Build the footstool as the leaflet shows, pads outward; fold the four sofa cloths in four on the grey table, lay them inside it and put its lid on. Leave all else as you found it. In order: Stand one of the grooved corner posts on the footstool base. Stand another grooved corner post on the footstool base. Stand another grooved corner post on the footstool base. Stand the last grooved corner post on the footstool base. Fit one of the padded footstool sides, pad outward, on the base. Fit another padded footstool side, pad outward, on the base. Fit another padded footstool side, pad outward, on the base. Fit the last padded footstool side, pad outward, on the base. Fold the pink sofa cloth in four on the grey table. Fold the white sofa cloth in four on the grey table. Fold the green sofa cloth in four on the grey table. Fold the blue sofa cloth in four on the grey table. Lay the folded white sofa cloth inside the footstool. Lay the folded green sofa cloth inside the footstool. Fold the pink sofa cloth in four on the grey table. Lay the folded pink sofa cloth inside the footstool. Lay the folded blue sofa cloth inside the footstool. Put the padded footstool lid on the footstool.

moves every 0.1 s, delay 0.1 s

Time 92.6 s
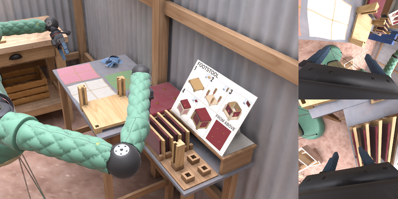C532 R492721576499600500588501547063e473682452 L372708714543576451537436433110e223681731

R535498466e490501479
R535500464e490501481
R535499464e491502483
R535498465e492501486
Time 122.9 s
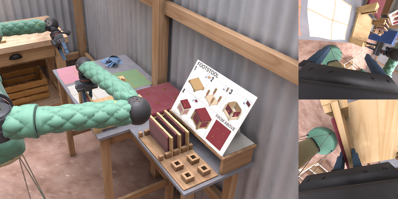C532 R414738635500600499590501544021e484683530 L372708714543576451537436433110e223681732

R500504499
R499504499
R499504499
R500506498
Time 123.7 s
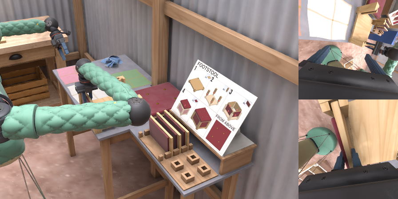C532 R414740635500600499590501544021e484684530 L372708714543576451537436433110e223681732

hold
hold
hold
R500499498500500500513
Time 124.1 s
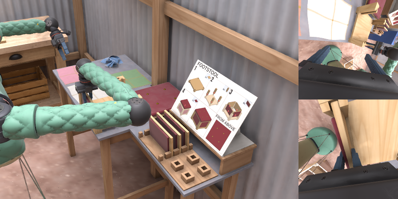C532 R414740635500600500590500544021e484684530 L372708714543576451537436433110e223681732

hold
hold
hold
hold
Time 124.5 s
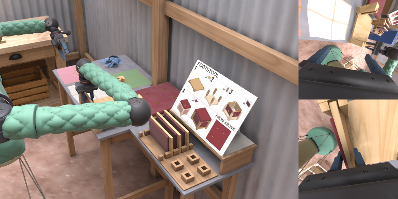C532 R414740635500600499590500544034e484684530 L372708714543576451537436433110e223681732

hold
R499494499
R499489499
R499482499
R499478499
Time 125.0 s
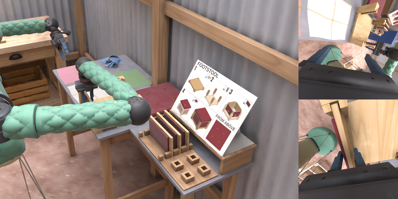C532 R414736635500600499590500544034e484682530 L372708714543576451537436433110e223681732

R500471499
R501468497
R509470493
R518477488
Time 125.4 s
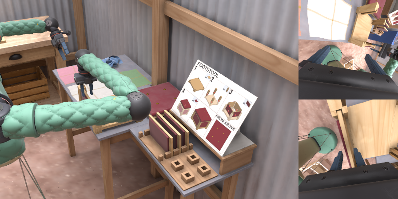C532 R415724634500600499590500544034e484676529 L372708714543576451537436433110e223681732

R530486482e503495472
R537494477500499500500e504498462
R541499474
R542499474
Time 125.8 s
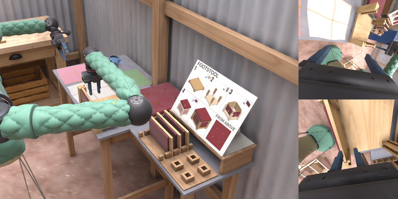C532 R430721626500600500589500545034e485674512 L372708714543576451537436433110e223681732

R541499475
R541499475
R541499475500499499500
R541499475e497502467
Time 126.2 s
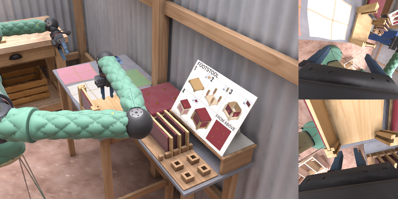C532 R448721616500600500589500546034e485676495 L372708714543576451537436433110e223681732

R541499475e496501469
R541498475501500500500e495502470
R541499475501499500500
R541498475500499500497
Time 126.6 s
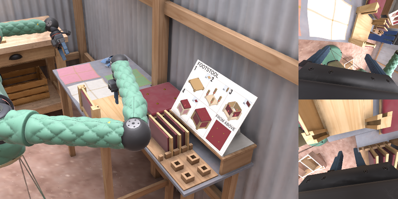C532 R466721605500600501588500547034e482677480 L372708714543576451537436433110e223681732

R541499475
R541499475
R541499474500499499500e494501479
R541499475e495500482 Le505499503
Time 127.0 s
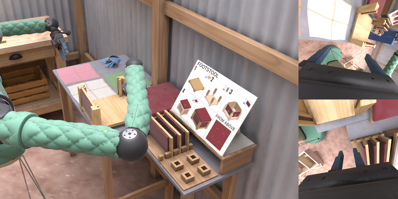C532 R484721595500600500588500547031e479678469 L372708714543576451537436433110e223682732

R541498474e495501484
R540498475
R540501475
R538501477
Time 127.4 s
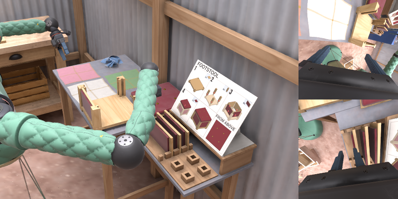C532 R502721585500600500588500548031e477679461 L372708714543576451537436433110e223681731

R528507483500499500500
R518514488
R508519494
R503520497e501507502
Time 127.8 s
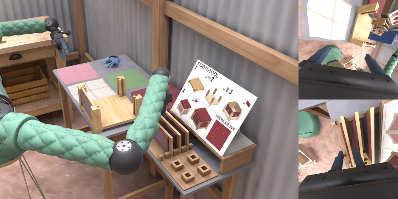C532 R511727580499600500587501549031e476682458 L372708714543576451537436433110e223681731

R500516498e501504503
R499511498
R499506499
hold
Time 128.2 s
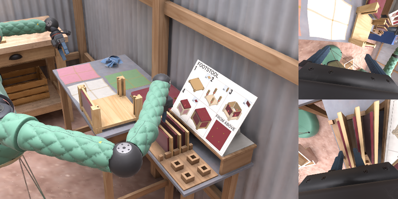C532 R511732580500600500587500549031e476683458 L372708714543576451537436433110e223681731

hold
hold
R499503498
R498508498
R498515498500500499500
